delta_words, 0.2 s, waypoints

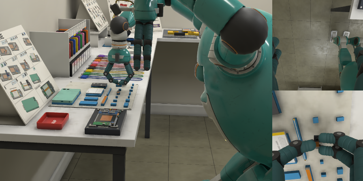R -59 451 1752, 0 100 1, 99 0 -16, 3, tips 0 -11 130, 12 10 132, -12 8 131. L 24 213 1088, 0 100 0, 9 0 100, 126, tips 0 75 145, 12 -74 147, -12 -74 147. Base. Camera 1251, 1 26 96, 100 -2 0

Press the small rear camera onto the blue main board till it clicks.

R left 4 up 11 near 42 ccw 1 close 3t500504498i500497498m500498499 L right 0 B500500500
